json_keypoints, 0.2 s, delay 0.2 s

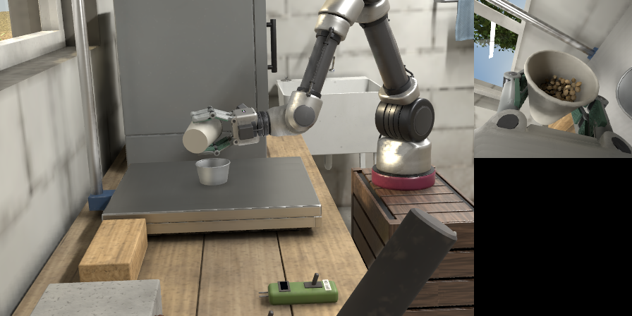R 835 145 179, 98 16 -7, -5 -15 -99, 74. Camera 744 1703 528, 0 -97 -26, -100 1 -4
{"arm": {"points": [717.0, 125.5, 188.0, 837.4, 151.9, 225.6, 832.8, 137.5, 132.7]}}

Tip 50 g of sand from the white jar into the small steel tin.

{"arm": {"points": [716.7, 123.7, 186.7, 836.5, 148.0, 225.2, 833.4, 138.8, 135.9]}}
